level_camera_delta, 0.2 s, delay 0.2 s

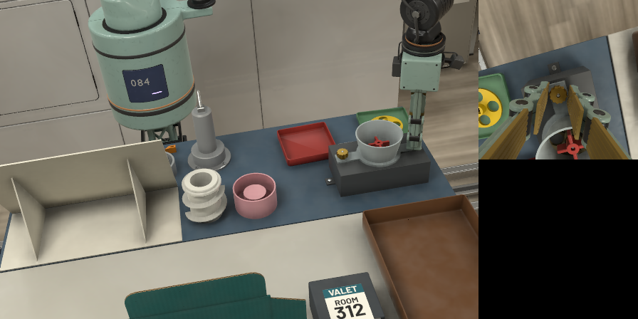R 325 934 1194, 0 100 0, -27 0 -96, 31. Camera 1037, -6 63 78, 99 10 0

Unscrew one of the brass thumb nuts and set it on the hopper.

R500500501500530500486
